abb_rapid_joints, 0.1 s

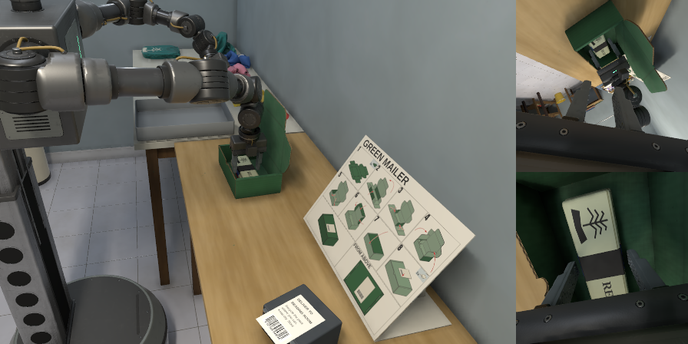R joints 85 -9 -118 52 -58 16 -116, 593 27 841, 0 14 -99, 100 4 0, 70. L joints 88 62 -99 97 -36 35 11, 551 271 1029, 13 -81 -57, 74 -31 60, 32. Torso joints 769. Base. Camera 297 -1086 1529, 25 82 -52, 96 -26 5
T_ROB_R: MoveAbsJ [85.3,-9.0,-117.5,51.7,-58.1,16.0,-116.2], vmax, fine, tool0;
T_ROB_R: g_MoveTo 69.5;
T_ROB_L: MoveAbsJ [88.4,61.6,-98.7,96.6,-36.0,35.3,10.6], vmax, fine, tool0;
T_ROB_L: g_MoveTo 31.7;
Set_torso [769.4];
Set_base [0.0,0.0,0.0];

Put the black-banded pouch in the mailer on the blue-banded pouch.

T_ROB_R: MoveAbsJ [85.3,-8.9,-117.5,51.9,-58.1,15.9,-116.1], vmax, fine, tool0;
T_ROB_R: g_MoveTo 76.5;
